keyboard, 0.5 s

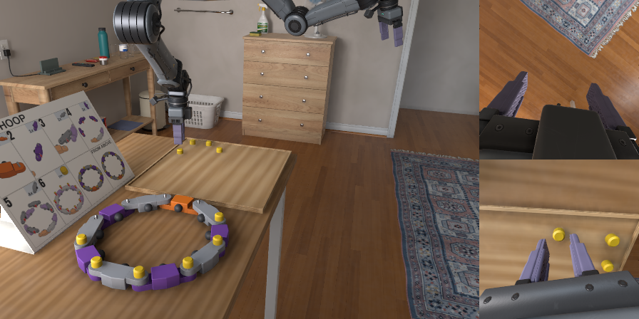R -202 498 1315, 0 100 0, 5 0 100, 34. L 590 175 1590, 31 94 16, 18 11 -98, 94. Base. Camera 561, 1 40 92, 100 -2 0

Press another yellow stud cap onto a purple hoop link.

R> d1 f35 s1
